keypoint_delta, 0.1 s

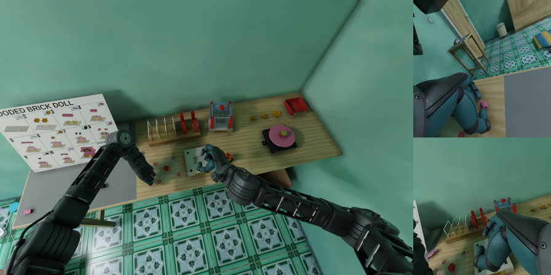R -27 595 246, -73 67 15, 21 0 98, 13, tips 18 27 106, 18 67 108, 7 43 74, -10 40 66. L -270 749 221, 0 100 -1, -69 0 72, 14, tips 17 -26 106, 17 -68 108, 7 -43 74, -10 -40 66. Base. Head -13 60. Camera 1515, 0 87 50, 100 0 0

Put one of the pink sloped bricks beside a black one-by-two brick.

R500500500499500496501500505t500499500m500500500r500500500 L501508500496500503502500497t500500500i500500500m500500499r500500500
